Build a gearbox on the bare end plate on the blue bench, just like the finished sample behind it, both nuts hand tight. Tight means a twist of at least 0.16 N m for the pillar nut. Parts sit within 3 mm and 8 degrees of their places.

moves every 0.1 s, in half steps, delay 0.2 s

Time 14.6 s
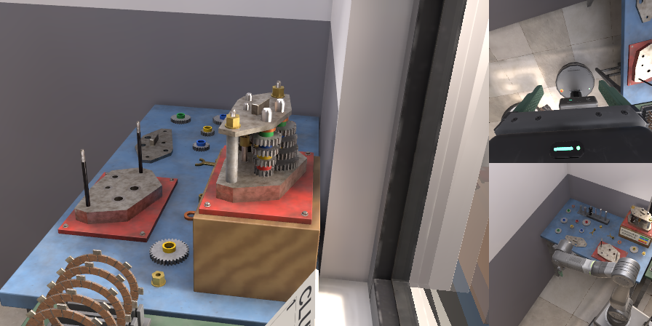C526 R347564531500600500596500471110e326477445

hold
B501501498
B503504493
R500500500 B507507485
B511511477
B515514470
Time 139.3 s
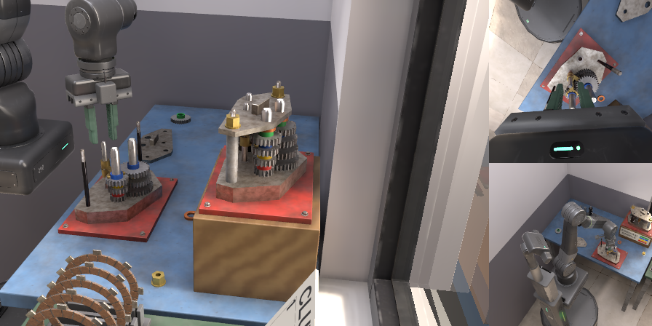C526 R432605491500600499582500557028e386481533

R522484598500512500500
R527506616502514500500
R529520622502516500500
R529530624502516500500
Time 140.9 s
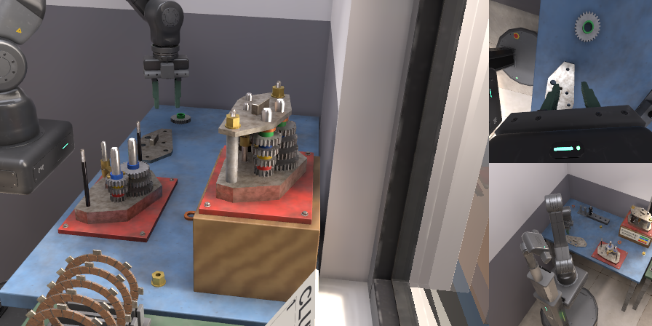C526 R453624583500600499598500519042e402488570

R520548593502512500500
R514538567502508500500
R510524541502504498500
R505512516502502498500
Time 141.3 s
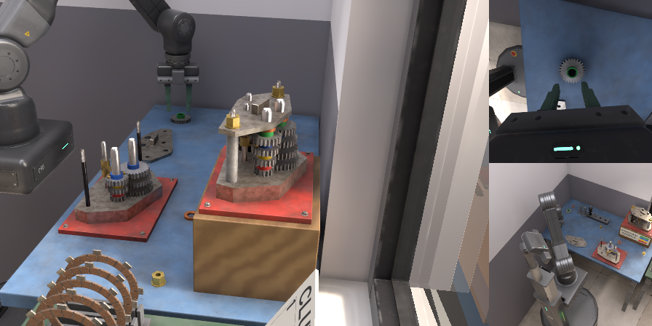C526 R458634605500600499600501510042e410497586

hold
hold
hold
R498498500
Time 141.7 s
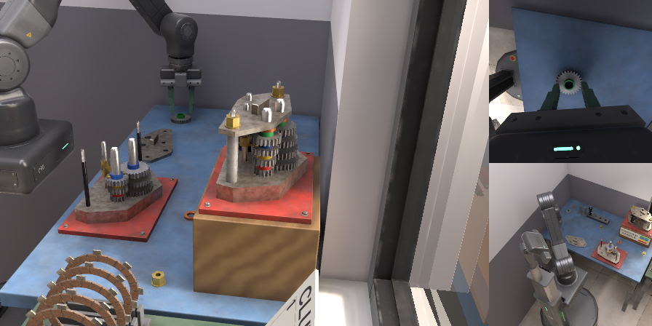C526 R459637609500600500600500508042e412500590

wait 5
R498498496
hold
hold
hold
R496506498
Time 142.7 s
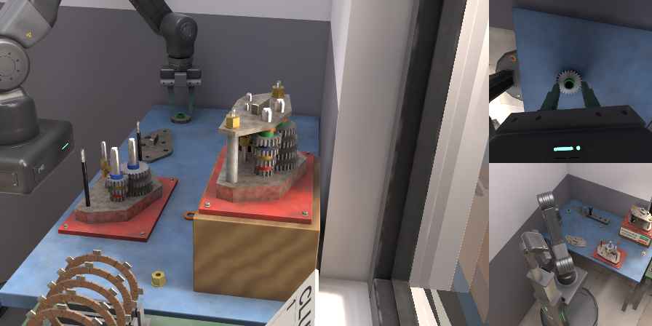C526 R459637608500600500600500508042e412500590

R494512500
R494514500
R496512500
R498508498
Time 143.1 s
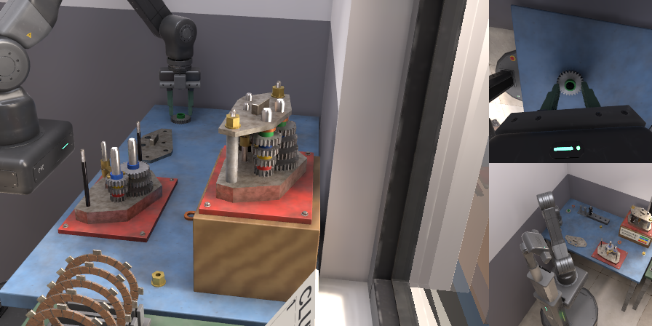C526 R458638608500600500600500508042e413501591

R500504498
hold
hold
R498498500500502500460
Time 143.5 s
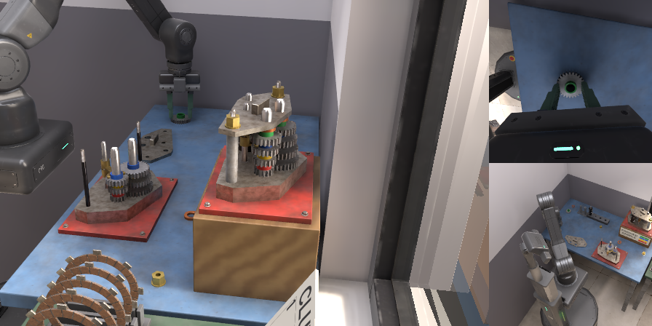C526 R458640608500600500600500508042e414502592

R498498500500502500460
R498498498500500500460
hold
R498498498500500500474
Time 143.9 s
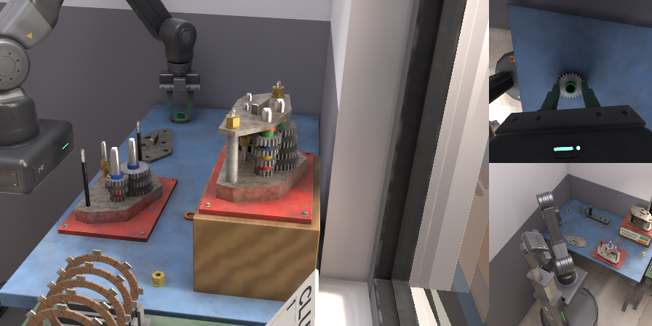C526 R458640609500600500600500508037e414502592

hold
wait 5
R498486496
R497470488
R494452462
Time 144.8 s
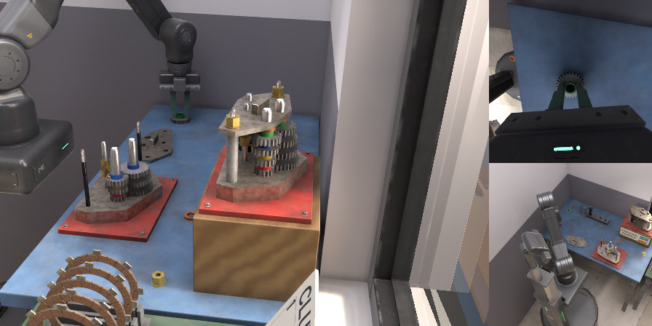C526 R458640608500600499600500508023e414502592

R494438436
R489434411500502500500
R488436399
R489442391500502500500
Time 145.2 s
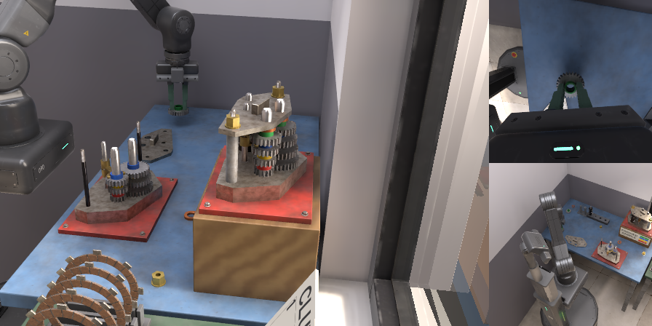C526 R457629599500600500600500508023e409496584

R489444387
R487448385498502500500
R485450385498504500500
R487452385
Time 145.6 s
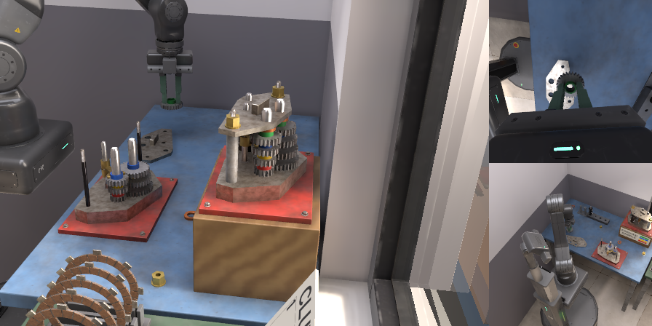C526 R455617576500600500600500506023e400486567

R487454383
R487458381498502500500
R487460381
R487462381498502502500
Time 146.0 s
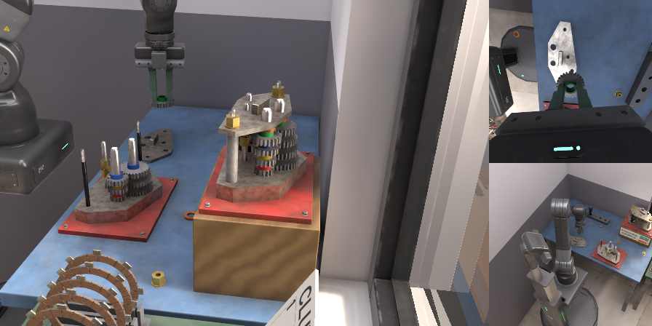C526 R452608551500600500600500504023e391481554

R487464381498504502500
R487468379
R487472379498502500500
R487478377498502500500
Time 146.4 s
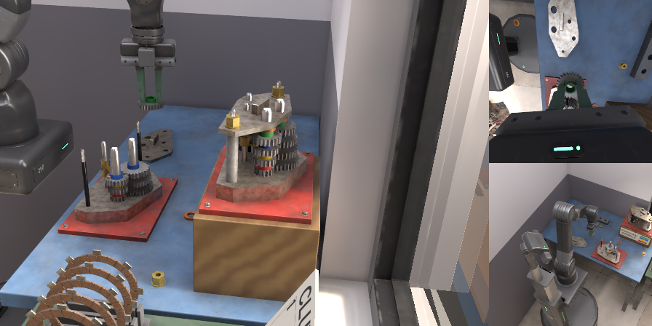C526 R450600526500600500600500502023e384479546

R487486379498502500500
R489504391
R491518409498502500500
R495528446
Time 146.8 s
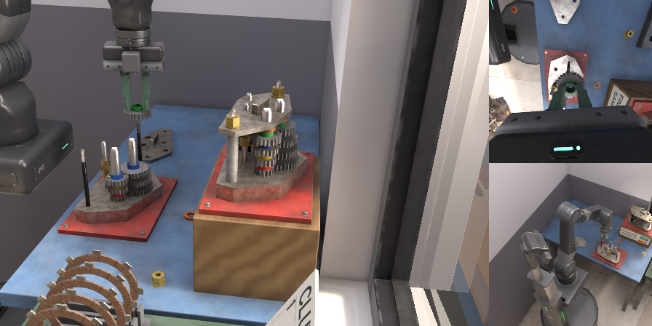C526 R447596500500600500600500501023e385480539

R499528476
R500518494
R500504500500500500500
hold
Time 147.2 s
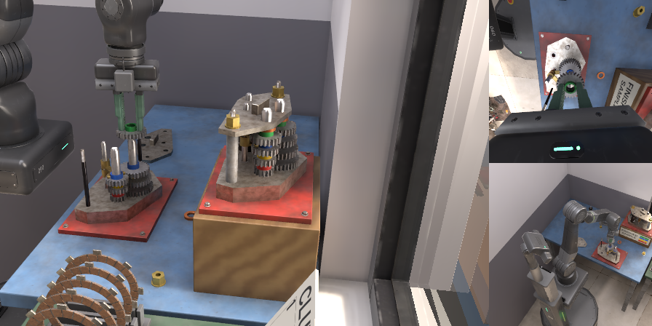C526 R446602490500600499600500500023e391482533

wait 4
R498500504
hold
hold
hold
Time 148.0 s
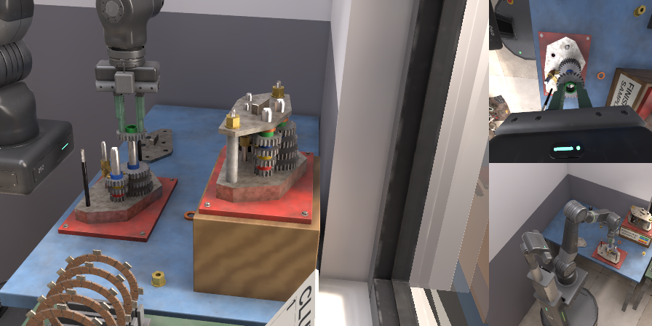C526 R446602490500600499600500500023e391482533

R500504500
R500514500
R498526500
R496534502
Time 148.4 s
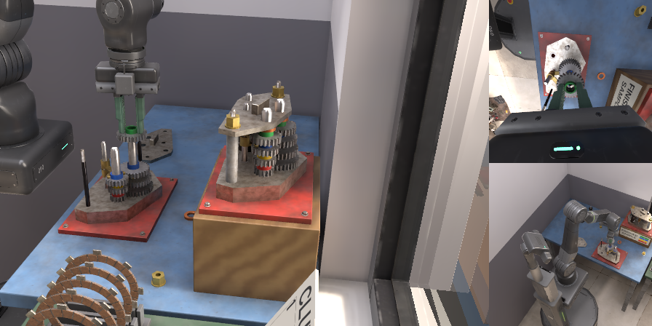C526 R446603490500600499600500500023e392482533

R496546502
R498554502
R498542500
R498522500
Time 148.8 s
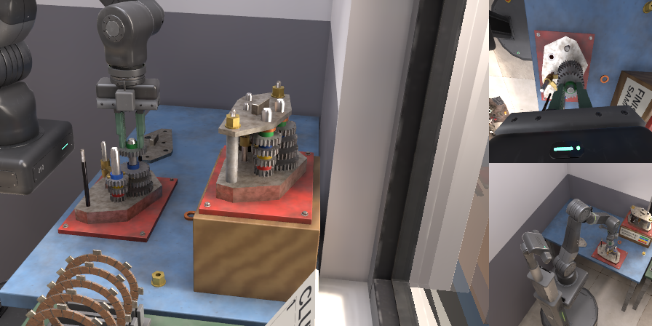C526 R446612490500600499600500500023e397484530

R498506502
R498500502
hold
hold
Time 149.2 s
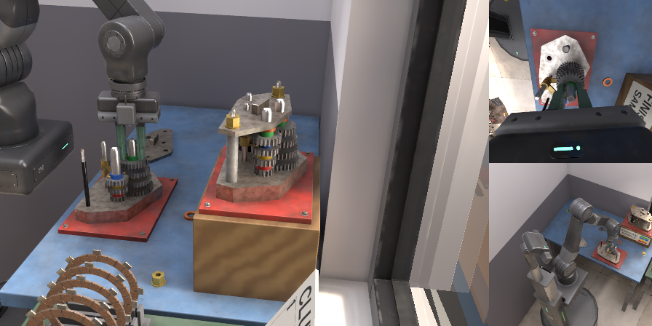C526 R446617490500600499600500500023e402486528

R498498500500500500510
R498498500500500500509
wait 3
R500500502
R500500502
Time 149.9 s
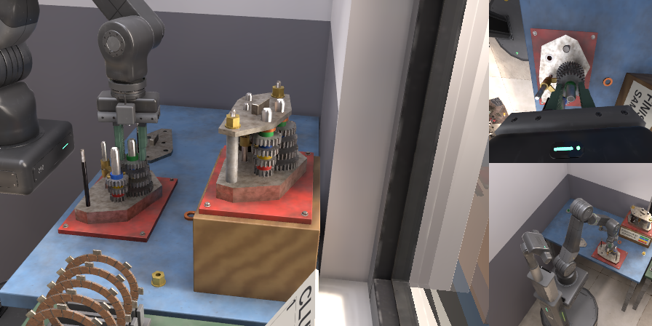C526 R445617490500600500600500500032e402486528

hold
hold
R498484502
R498464502
R498438502
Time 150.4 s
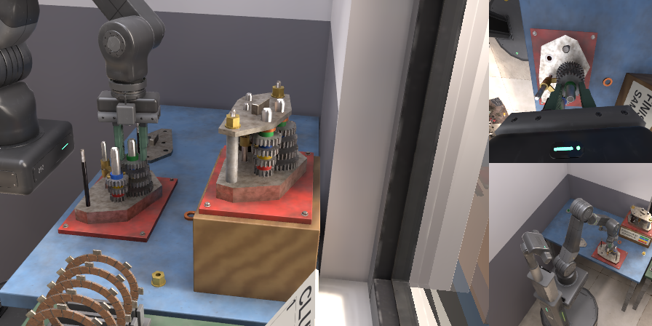C526 R446617490500600500600500500032e402486528

R500420504
R509426519
R522446539502500500510
R542474571504500500500
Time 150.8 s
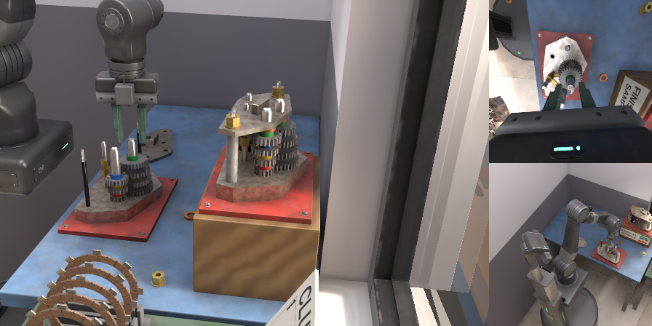C526 R446605490500600499600500500032e393483532

R556494596506500500500
R563510610506500500500
R565518612506500500500
R565524612506500498500
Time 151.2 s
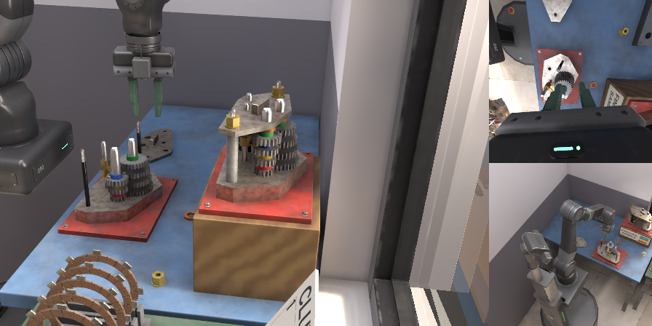C526 R454598504500600502600500500032e391481538

R565528612508500498500
R565532610
R565534610506500500500
R563536610508500498500
